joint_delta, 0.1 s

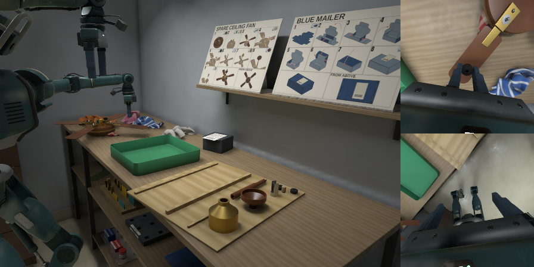R joints 150 20 -120 83 -36 96 -129, 405 -99 423, 0 0 -100, 0 -100 0, 110. L joints 84 84 -80 58 88 -93 -19, 360 686 135, 0 0 -100, -13 99 0, 24. Torso joints 356. Base. Camera 638 -992 477, 8 96 -26, 100 -8 1

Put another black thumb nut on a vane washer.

R501500500501500500500500 L488541506529508503639476 B500500500
